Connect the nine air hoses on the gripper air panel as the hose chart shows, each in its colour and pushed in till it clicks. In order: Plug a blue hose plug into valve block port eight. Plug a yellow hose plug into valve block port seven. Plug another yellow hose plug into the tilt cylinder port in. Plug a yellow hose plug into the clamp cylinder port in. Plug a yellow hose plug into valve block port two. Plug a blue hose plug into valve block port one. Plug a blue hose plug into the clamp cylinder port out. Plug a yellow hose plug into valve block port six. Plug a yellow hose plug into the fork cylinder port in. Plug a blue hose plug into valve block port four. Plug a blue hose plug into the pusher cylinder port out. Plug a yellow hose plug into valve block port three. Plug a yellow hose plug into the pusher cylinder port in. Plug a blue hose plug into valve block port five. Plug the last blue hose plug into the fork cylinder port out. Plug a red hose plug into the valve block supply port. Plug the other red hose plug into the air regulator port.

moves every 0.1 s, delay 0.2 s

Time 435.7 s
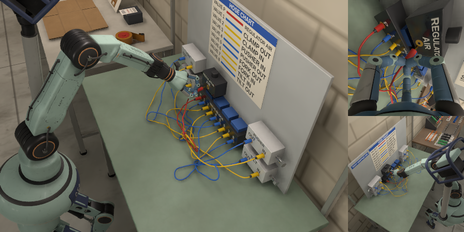C544 R523736542575565511557446438001t500491633i506504630m493507633e422646486

R502499505500504499500
R503500505500503499500
R504501501500502500500
R504502499
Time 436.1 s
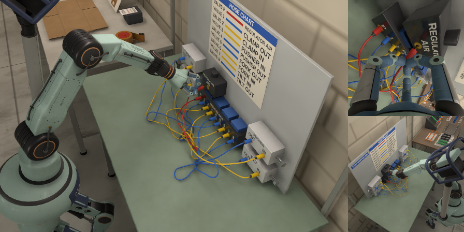C544 R523736544576565507553446435001t500491633i506504630m493507634e423648489

R504502498
R504503498
R504503498
R504502499t500506496m507493494
